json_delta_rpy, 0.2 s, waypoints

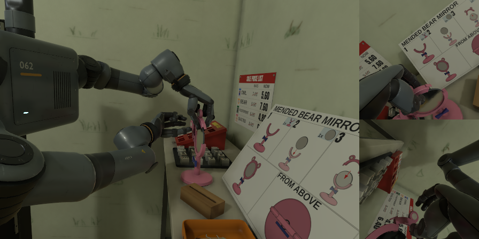R 477 207 165, 89 45 7, -45 85 26, 41, tips 17 19 123, 26 78 125, 6 77 125, -13 40 66. L 536 154 180, 8 -1 -100, -96 -28 -8, 0, tips 17 -40 121, 24 -54 124, 6 -53 123, -14 -43 56. Base. Camera 577 -504 309, -16 97 -17, 98 18 7

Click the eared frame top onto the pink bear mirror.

{"right": {"position": {"x": 8.4, "y": 3.6, "z": 0.1}, "rotation": {"roll": -0.1, "pitch": 0.1, "yaw": 0.1}, "thumb": {"thumb_x": 0.0, "thumb_y": -1.8, "thumb_z": 0.0}, "index": {"index_x": 0.0, "index_y": -2.0, "index_z": 0.0}, "middle": {"middle_x": 0.0, "middle_y": -1.1, "middle_z": 0.2}, "ring": {"ring_x": -0.2, "ring_y": -0.2, "ring_z": -0.1}}, "left": {"position": {"x": -0.2, "y": 0.6, "z": -6.4}, "rotation": {"roll": 0.0, "pitch": 0.6, "yaw": 0.0}, "thumb": {"thumb_x": 4.2, "thumb_y": -29.5, "thumb_z": -15.4}, "index": {"index_x": -1.0, "index_y": 15.5, "index_z": -7.4}, "middle": {"middle_x": 0.0, "middle_y": 15.8, "middle_z": -8.9}, "ring": {"ring_x": 0.1, "ring_y": 0.0, "ring_z": -0.1}}}
